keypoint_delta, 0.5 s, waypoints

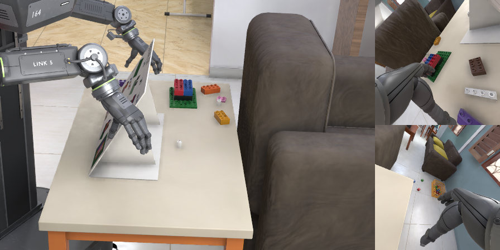R -97 682 1248, 0 100 0, 88 0 -47, 81, tips 13 -10 103, 18 89 104, 3 90 105, -11 90 102, -24 88 86. L -120 849 2089, 0 100 0, -92 0 40, 81, tips 13 21 97, 18 -100 98, 4 -101 99, -10 -101 96, -24 -97 78. Base. Camera 923, 2 45 89, 100 -5 0

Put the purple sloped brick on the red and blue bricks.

R500500500 L430530520492500454508500546t500500500i500500500m500500500r500500500l500500500 B500500500
